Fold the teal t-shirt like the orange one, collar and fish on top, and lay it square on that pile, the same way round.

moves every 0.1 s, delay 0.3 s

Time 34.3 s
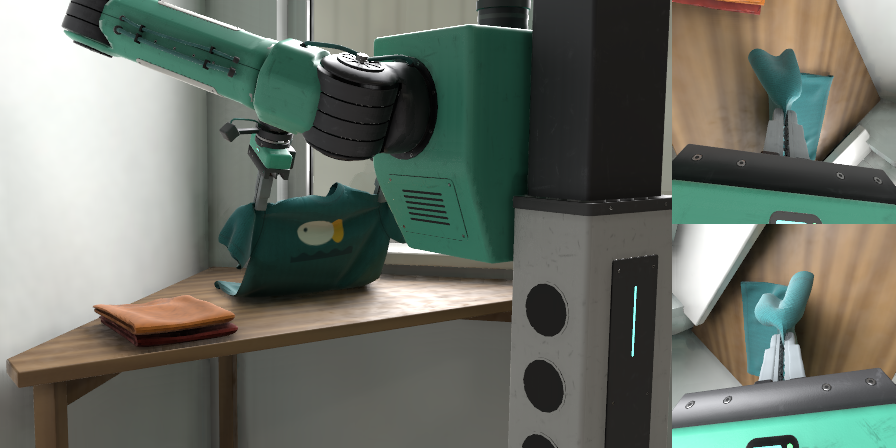C508 R521550677480593530567536435003e622497688 L464550639480593531466464587003e415471556

R513519481 L513520481497503500500
R512519482499497498500 L512519482497504500500
R512519482499497497500 L512519483497503499500
R511519483498497497500 L512519483498503499500
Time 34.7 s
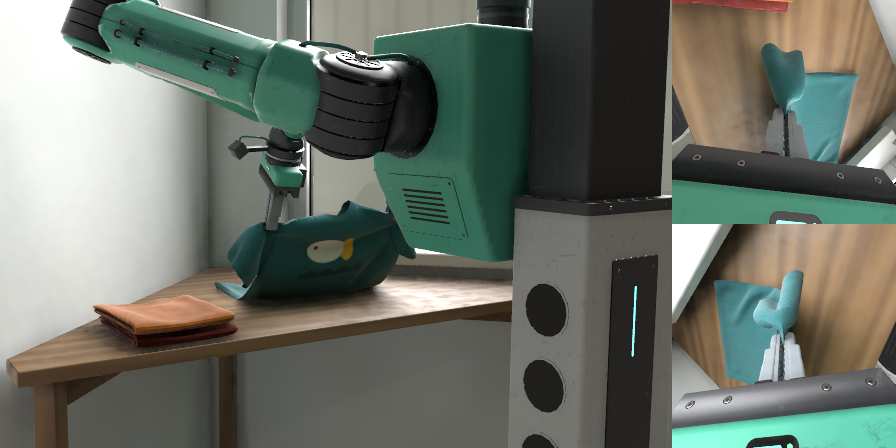C508 R527558669482594527571532437003e624501688 L469559631481594528470467590003e414474558

R511519484498497498500e503506500 L511519483498503499500
R511520484498497498500 L511519484498503499500e502507507
R511519484498498498500 L511519485497502499500e502508509
R510519485498498498500 L510518486497502500500
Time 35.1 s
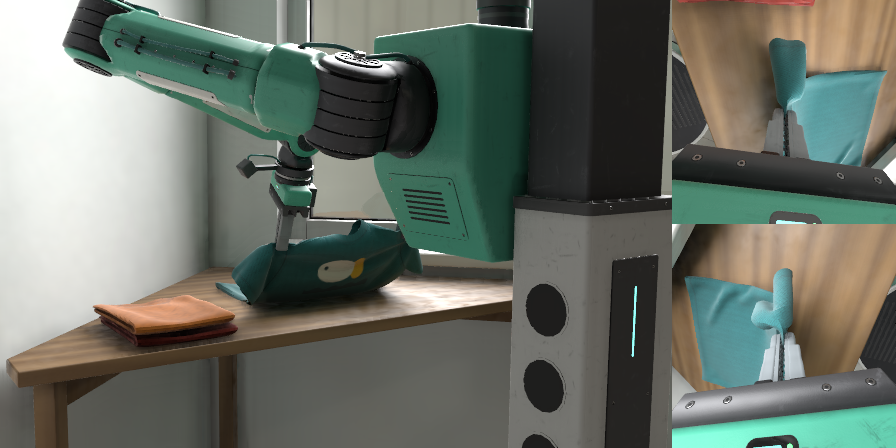C508 R532567662484595525574529439003e625504688 L474567624484595526473471592003e414479560

R510519486499497498500 L509519486497502500500
R510519487499497498500 L509519486498503499500
R509518487498498498500 L509519486498503499500
R509519487498498498500 L509519486498502499500
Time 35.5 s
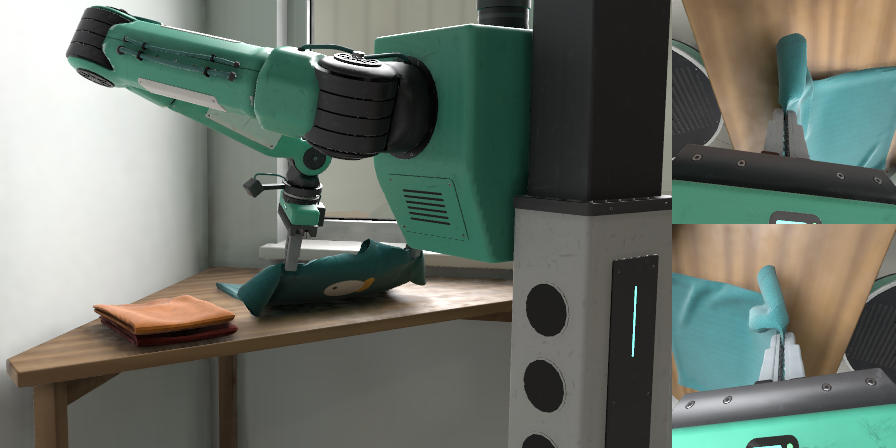C508 R536575656485596522577525441003e625508687 L479575618485596522476475594003e414483563

R508519487498497498500 L508519488497502499500
R508519488499497498500 L508519489497503499500
R508517490499498498500 L507517490
R505511494 L505510493499501500500
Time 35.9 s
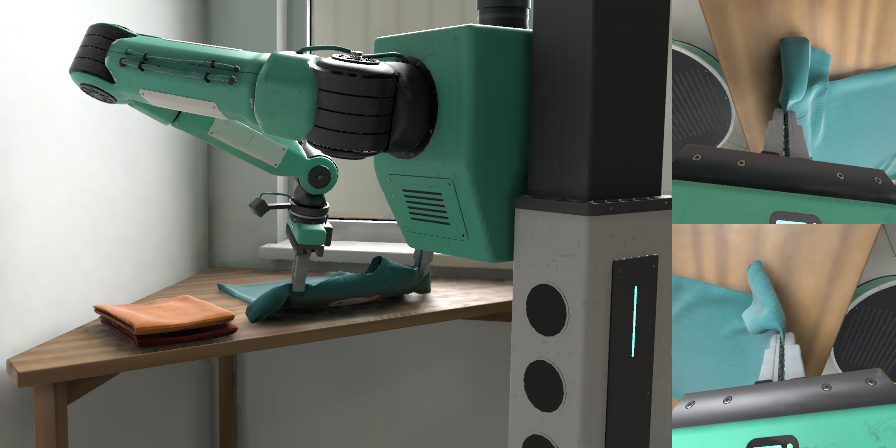C508 R540584650487597519579522443003e626513687 L482584612487597520479478595003e414489566

L502503496
hold
hold
hold
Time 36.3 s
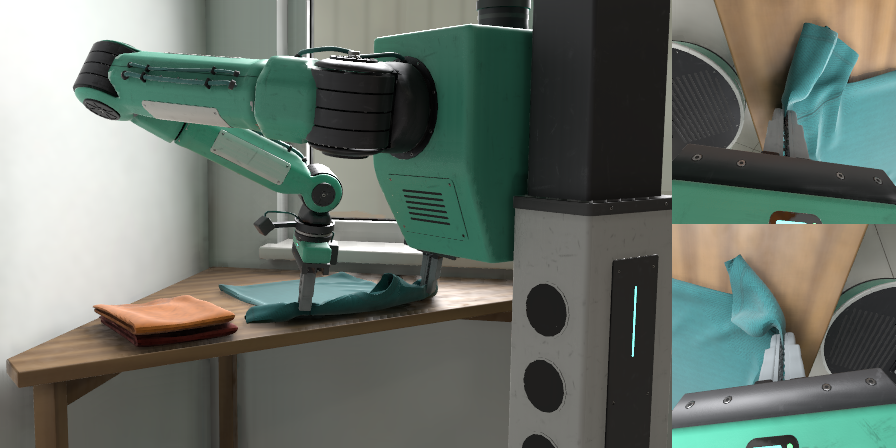C508 R542590647488598517581519445003e626516687 L485590610489598518481480596003e415493568

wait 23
R501499498500500500522 L500500499500500500522
R501499498499500500533 L501500498500500500534
R502500496498500498500 L502500496498500498500
R504500494496501497514 L504499494496499497523
R505499491495501497500 L505499492495498496500e501497500
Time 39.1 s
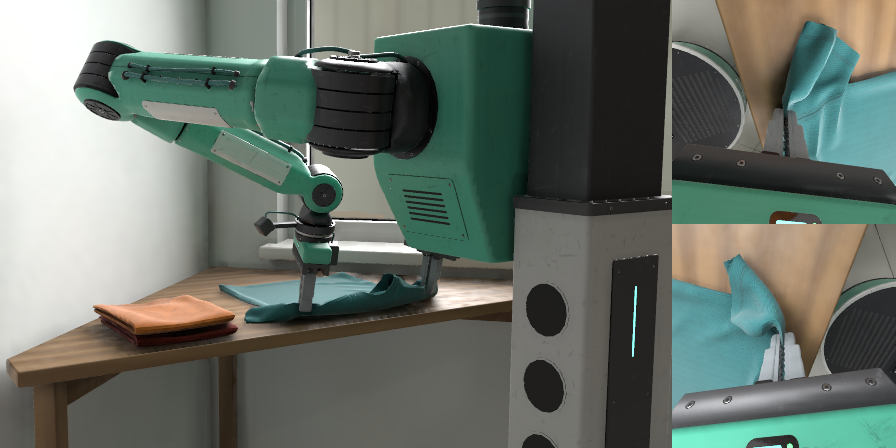C508 R543590647488598517581519445023e626516687 L485590609489598518481480596014e415493568

R506499490495501497512 L507499490495499496512
R507499488494502497500 L508499488495499497500
R508500487494502496500 L508500487494498497500
R509500486494502496500 L509500486493498496500
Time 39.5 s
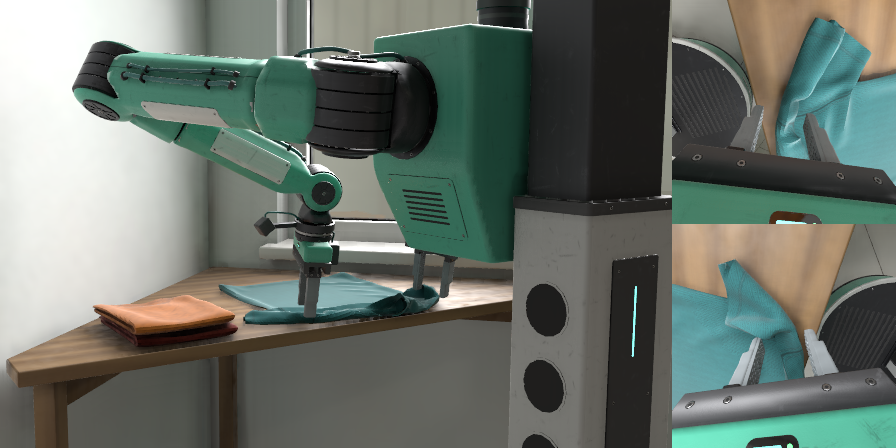C508 R544590645492599512581513443058e626516687 L486590607493599512478487597058e415492567

R510499485493503495500 L510499486493497495500
R510498484492503495500 L510498484493497494500
R511498483492503495500 L511498483492497494500
R511498482492503494500 L512499481492497495500
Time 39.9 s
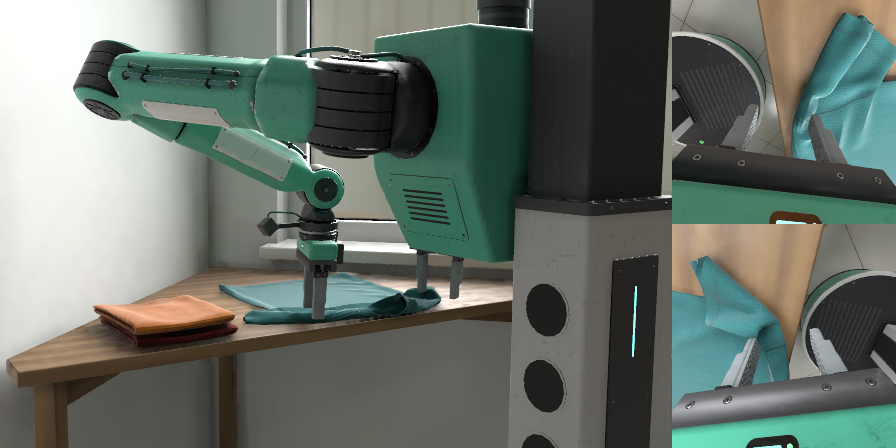C508 R548590639498600503580503440060e626517686 L490590602498600503476497597060e414494567

R512498481492503494500e498501500 L513498480492497495500
R513498479492503495500 L513497479492497495500
R513497479492503495500 L513497481492498495500
R509498486 L509498487495499497500
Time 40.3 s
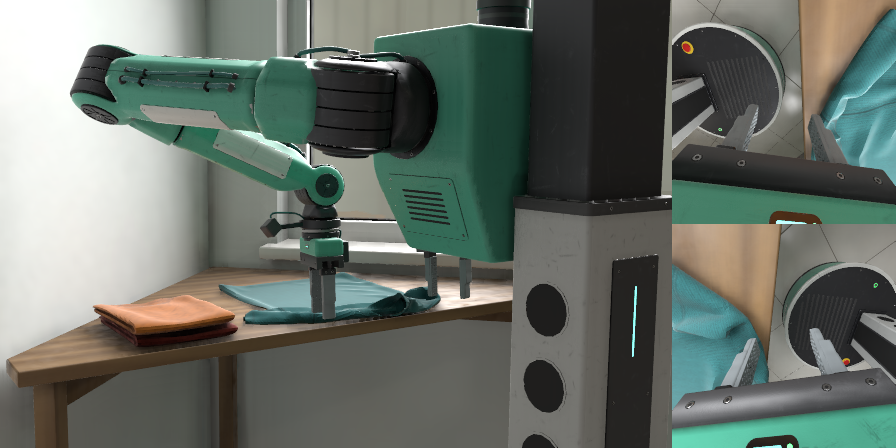C508 R552589633506599491576489436060e626518686 L494590594506599492471510595060e414496566

R503499495 L503499495498499499500
L500500499
hold
hold
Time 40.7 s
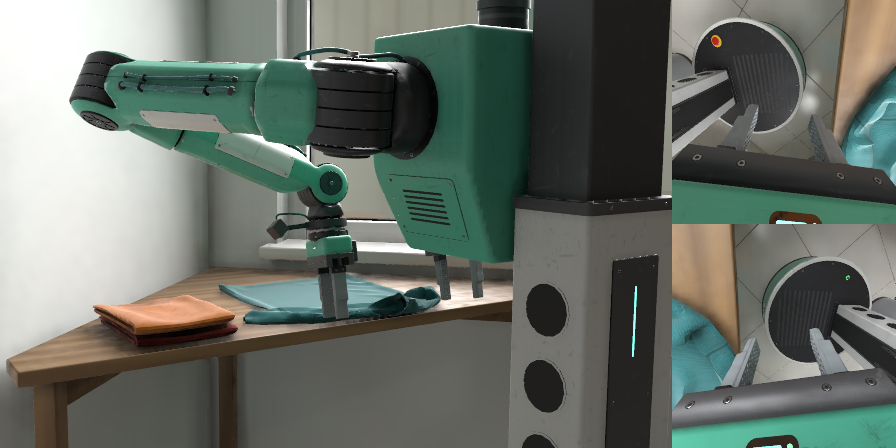C508 R557589626511598483574480435060e627518686 L499589588511598483470520593060e413497566

hold
R500487500501506500500 L499487499500494501500e499489496
R499475501503512499500 L498475500500488503500e499480494
R499469501503514499500 L497469500501486504500e497477490
R499470502503514499500 L497471500501486503500e498480489
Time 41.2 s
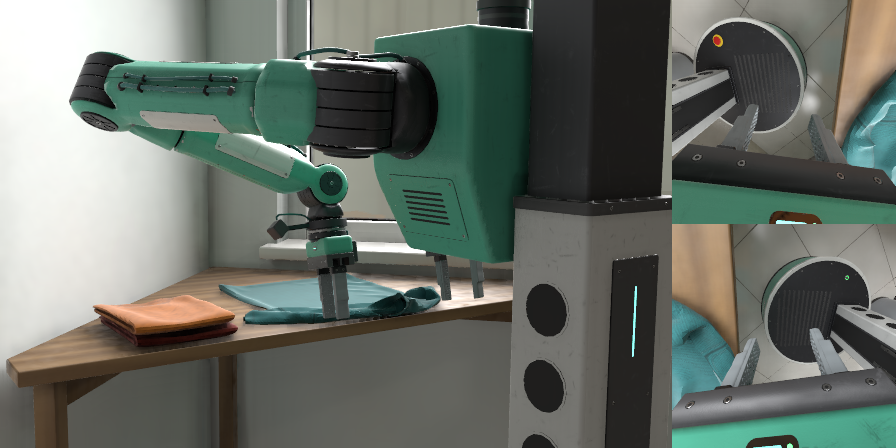C508 R556588626511598483573480435060e627518686 L498588588511598483469520593060e413496565

R499472503503515499500 L496473501501485503500
R498474503504515499500 L496473502500485504500
R499476503504515499500 L496475502500485504500
R499477503503515499500 L497477501500486503500
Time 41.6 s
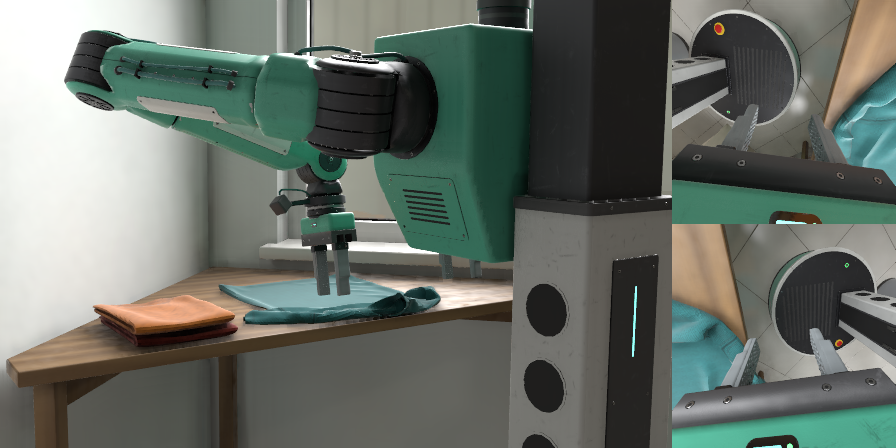C508 R556576627509598485558483420060e628511687 L497576589510599486449517584060e412486561

R499478503502514499500 L497479501501486502500
R498479503502514500500e502485500 L496480502501486502500
R498481503502514500500 L496481502501486502500
R498481504502514500500 L496481502501486502500
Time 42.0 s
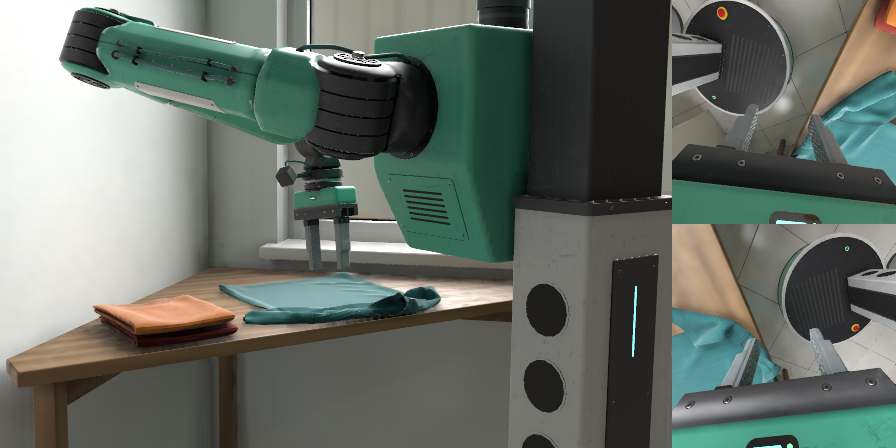C508 R555566629507599488539486409060e629505687 L495566590508599489432514572060e412480557

R499482505502514500500 L496481503501486502500
R499481505502514500500 L496482503501486502500
R499482505502514500500 L496482503501486502500
R498482505502514500500 L495483503501486502500e502487490
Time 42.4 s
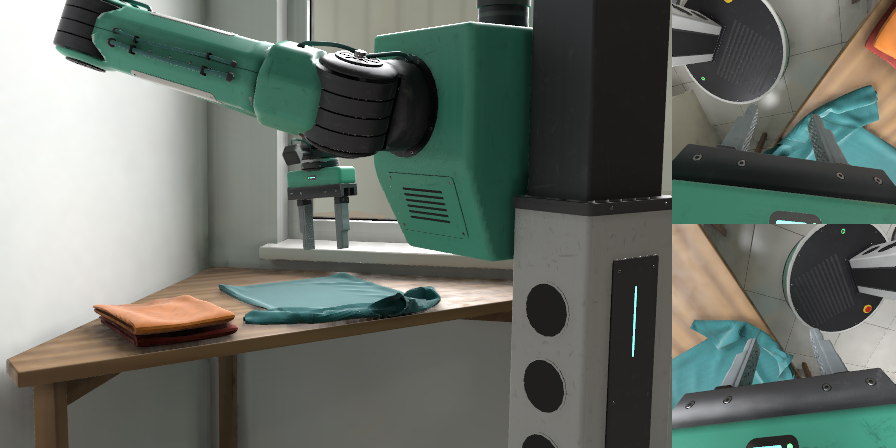C508 R554558631505599490519489402060e631500686 L493558591507599492418511556060e412474552

R498483505502514500500 L495483504501486502500e502487490
R498483506502514500500 L495484504500486502500e502489492
R498484507502514501500 L495484504500486502500e501489492
R499485507502514500500 L495485504501486501500
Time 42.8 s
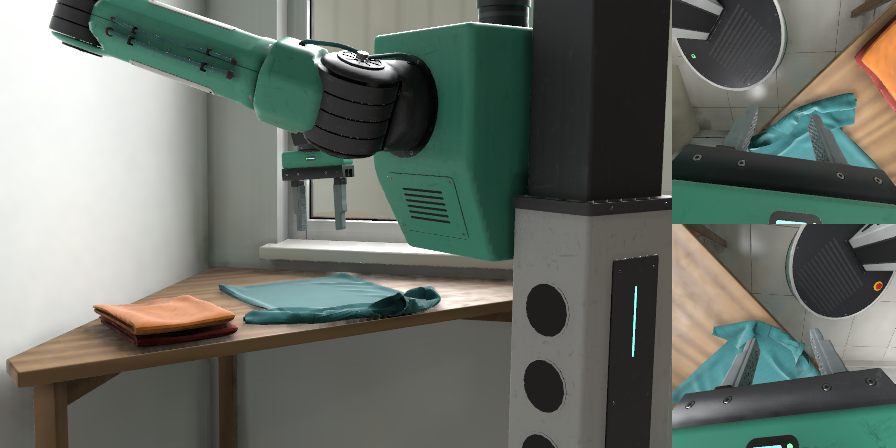C508 R554551634503600492499492400060e632496686 L491551593506600495408507538060e413469548

R499486507502514500500 L495486505501485502500
R498486506502514500500e502489498 L495487505501486502500
R498487507502514500500 L495487505501486502500
R498488508502514500500 L494488504501486502500
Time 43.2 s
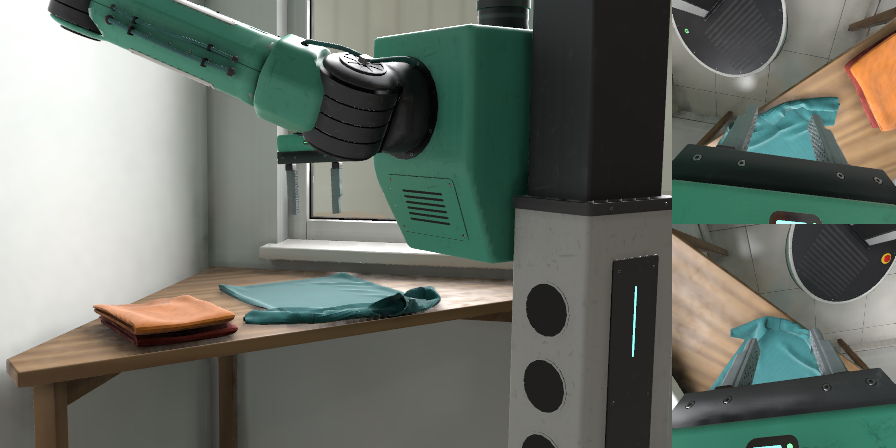C508 R553544637502600494478495403060e634492685 L489545595505600496402505518060e413465545

R499490508502514500500 L494489505501486502500
R499491508502515500500 L494490506501486502500
R499491509502514500500 L494492506501486502500
R498492508502513500500 L494493505501487502500
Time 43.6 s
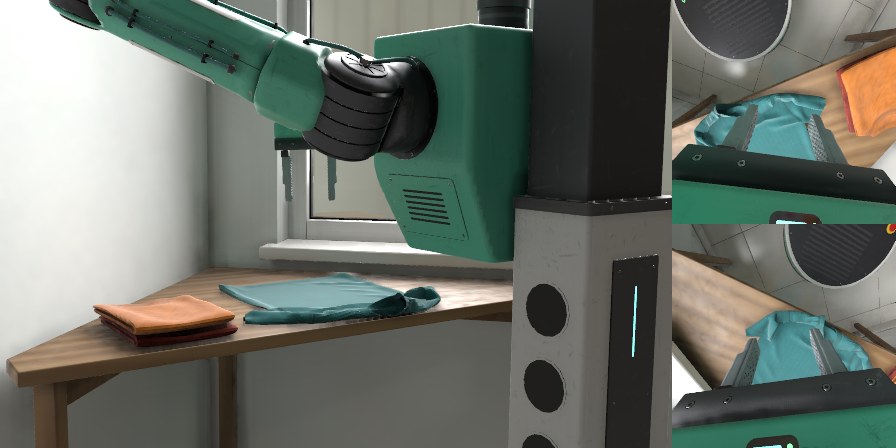C508 R552539640500600497458497409060e635488684 L487540597502600498400502497060e414461543

R499495505502508500500 L497496503501492501500e502494498
R500498501501503500500
L500499499500499500500
L500499499
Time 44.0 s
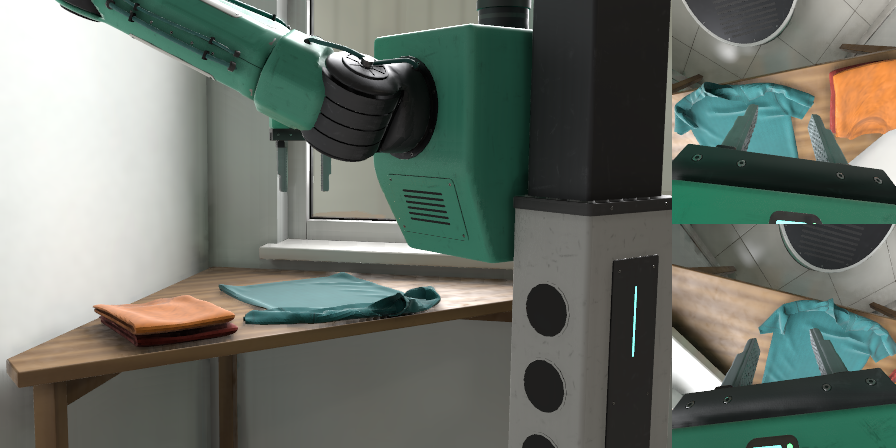C508 R551536644500600499441500419060e636487683 L484536600500600500402500478060e415459541

R498502500 L500502501500500500504
R488515504 L500515512
R478528508500500500503 L499528525500500500508
R473535511e476514509 L498535531
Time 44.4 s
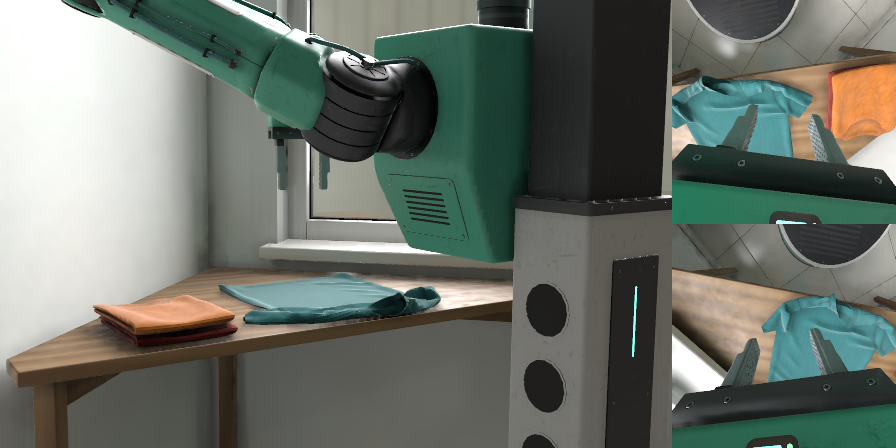C508 R551536644500600500441500420060e635487683 L484536600500600500403500476060e415458542

R473535511e477514508 L498535530500500500505
R475533509e478515507 L500533526
R477532508501500501504 L500532524501500500504
R479531508 L500531523
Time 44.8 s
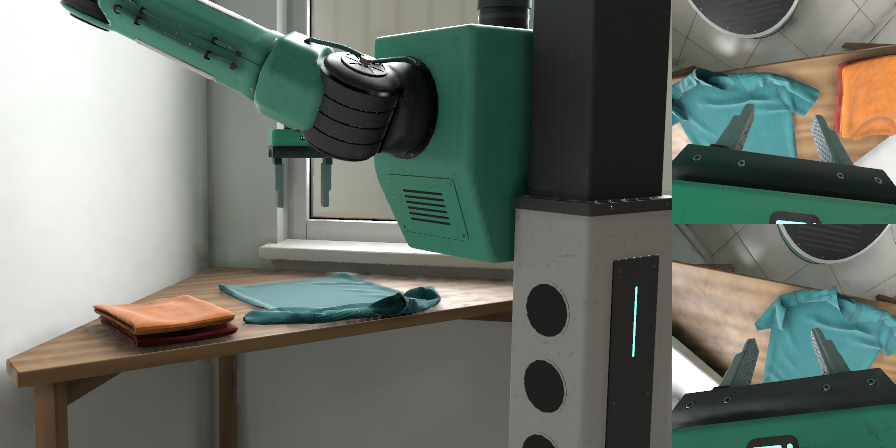C508 R542548648500600499441500420063e626492687 L483548611500600499403500476073e417465555

R481530507 L499530521501500500504e506517523
R483529506 L500528518e507514521
R485528504500500500503 L501527515501500500504
R487526503 L501527512
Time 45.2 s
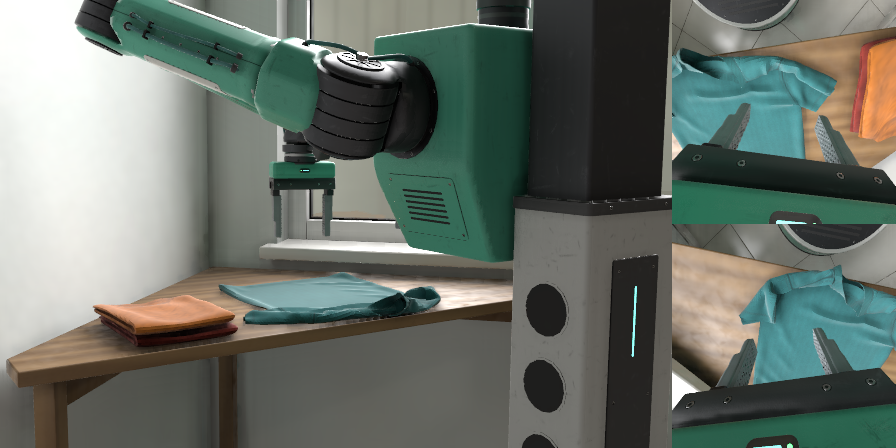C508 R533562652500600500441500420067e617499689 L483562621500600499403500476081e419472565

R489525502 L501527508
R491526501 L501526506
R493527500501500501495e491513500 L502526505
R494527500e492511500 L502527504
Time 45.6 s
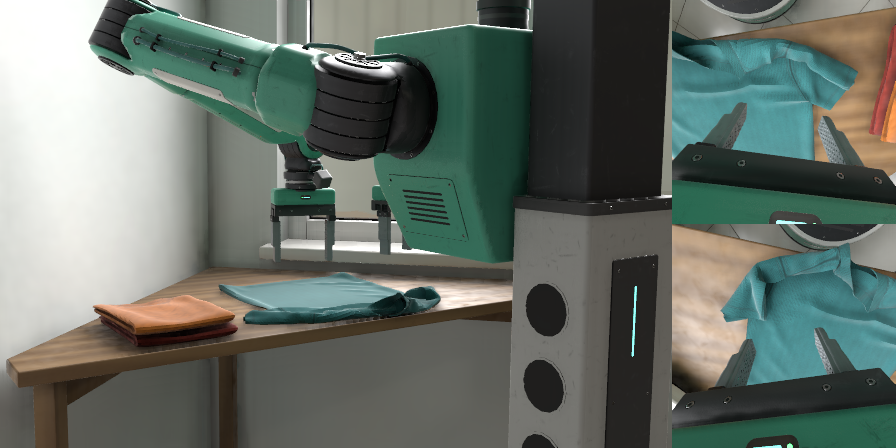C508 R526574654500600499441500420070e611506689 L483574627500600500403500476085e421479572

R495526500 L501527503
R495525499500500500500 L501524503
R496521499500500500495 L501521502e505512510
R497515499 L501515501500500501500e505507509
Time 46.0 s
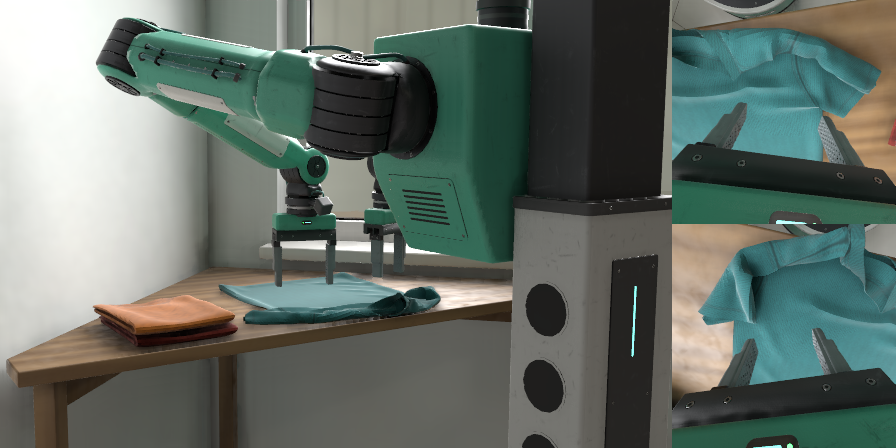C508 R523585654500600500440500420065e607511689 L484586630500600500403500476085e422486577

R498509499500500500505 L503509500500500501503
R501505498 L503504498
R504501498500500500509 L503501496
R508499496 L505500492
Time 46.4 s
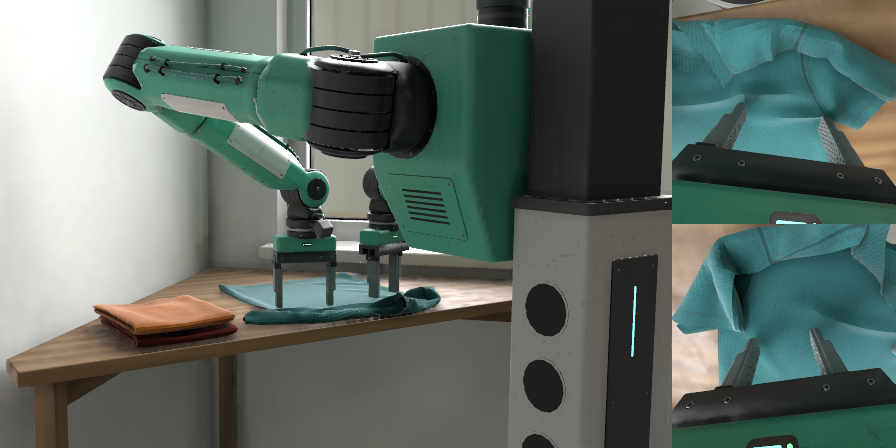C508 R521594654500600500440500420060e605515689 L484594631500600500403500477085e424490580

R511499494500500500505 L507499489500500500504
R515499492 L508499485
R518499491500500500505 L508499483500500500503
R521499490 L510499479
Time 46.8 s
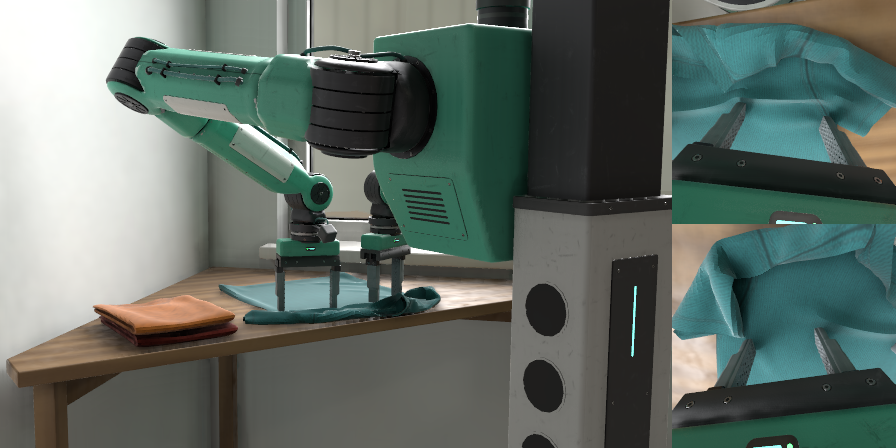C508 R524595653500600500440500420076e607515689 L486595629499600500403499476092e424490580

R523499489501500500505 L511499477
R526499487 L511500475e498498498
R525500488500500500500 L511500475e499498499
R517500492 L507499484
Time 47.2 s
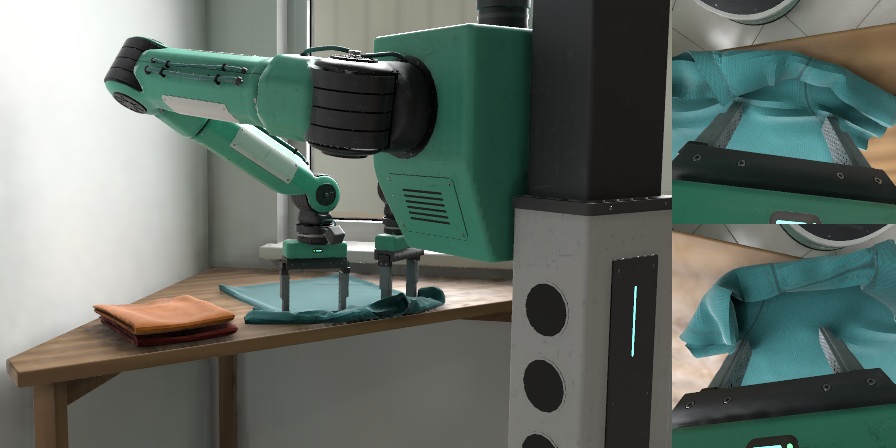C508 R531594650500600500440500420086e614516688 L490595621499600500403499476095e423490579

L503499494500500500503
hold
hold
L500499499500500500497
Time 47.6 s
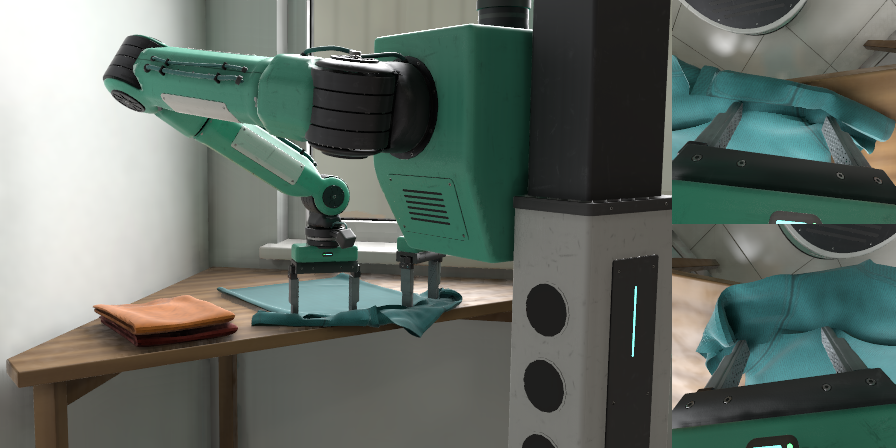C508 R540595646499600500441500420085e620516688 L493595614499600500403499477095e423490579

hold
R500499499
hold
hold
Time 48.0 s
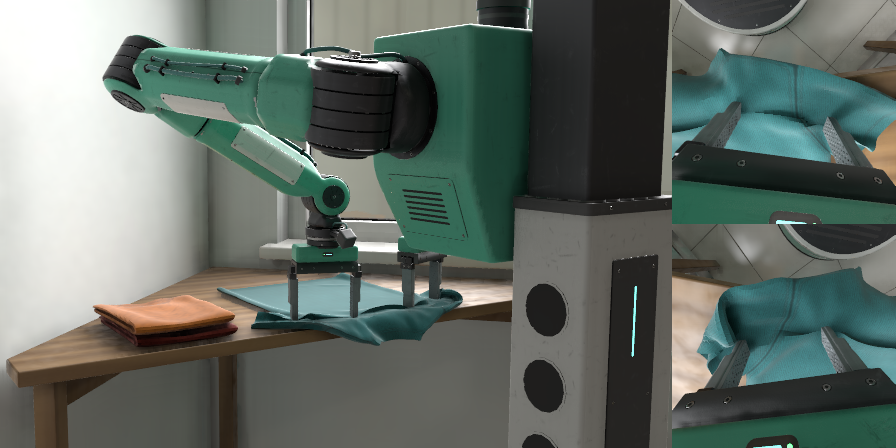C508 R540595646500600500441500420085e620516688 L493595614500600500403500477095e423490579

hold
L500500499500500500503
hold
hold
L500499499500500500497
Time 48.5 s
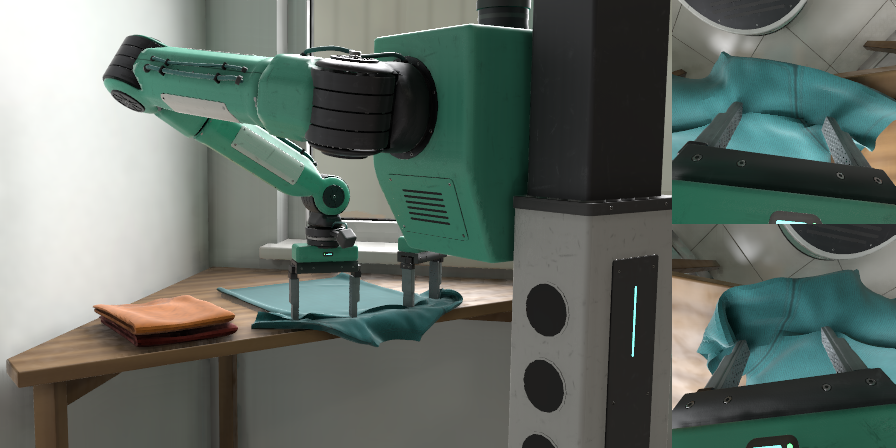C508 R540595646500600500441500420085e620516688 L493595614500600500403500477098e423490579

hold
hold
hold
hold
hold
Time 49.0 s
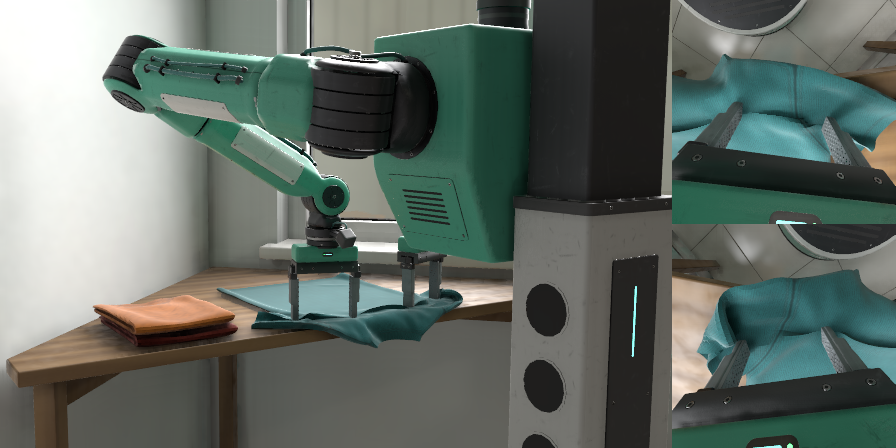C508 R540595646500600500441500420085e620516688 L493595614500600500403500476095e423490579

R503497500499500502500 L500502500
R506495500497500505500 L500504500501500500503
R509495500496500506500 L501503499
R511496501496500506500 L501501498500500500497
R512497502
R514498502499500502500
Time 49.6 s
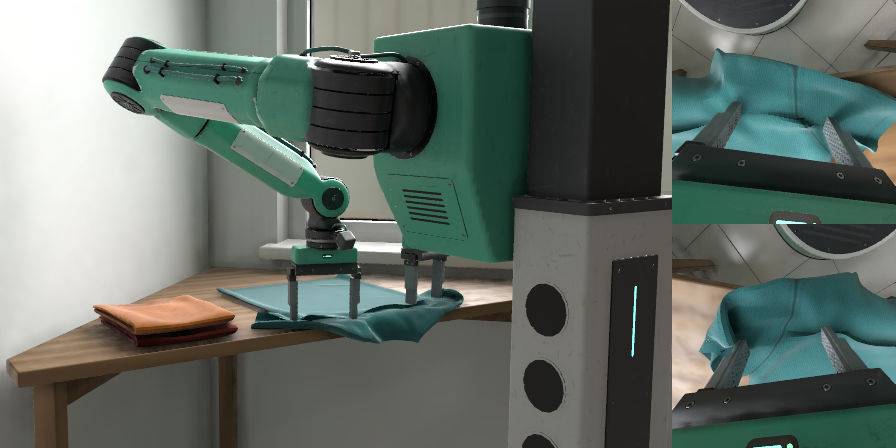C508 R542593646494600496441494420085e627516686 L493595614500600501403500476098e423491579

R516499502e519495495
R517499502500500501500e519494494
R518498501
R520498501 L500501499500500500503
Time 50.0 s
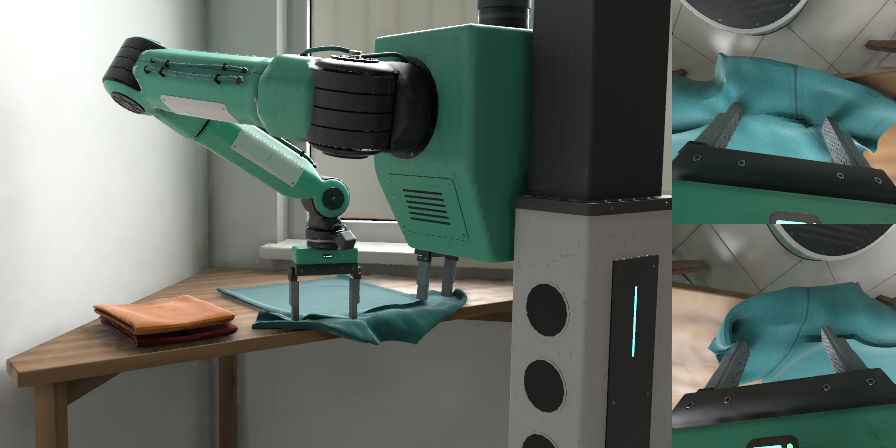C508 R548593647491599494441489420085e637514684 L493596614500600500403500477095e422491579

R522499502499500500500
R523499502499500501500
R524499502 L500501499500500501497
R525499501
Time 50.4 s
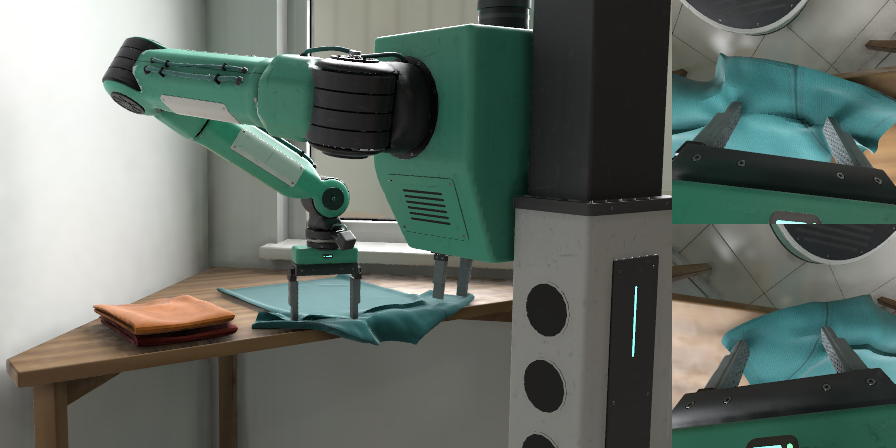C508 R556592649490599493441488420085e647513680 L493596614500600500403500477098e422491579

R527499501
R527499501499500500500
R517499500
R506499500500500500500
